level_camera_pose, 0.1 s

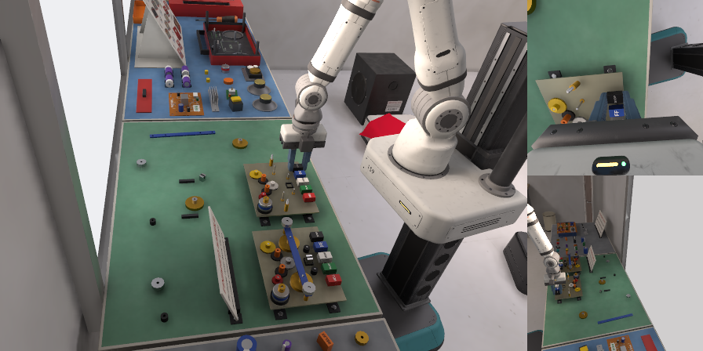R 164 684 895, 1 100 0, 98 -1 19, 27. Base. Camera 730, 7 63 77, 99 -10 0
R541671474501600500598499519027 B500500500

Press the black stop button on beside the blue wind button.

R541671474501600500598499520037
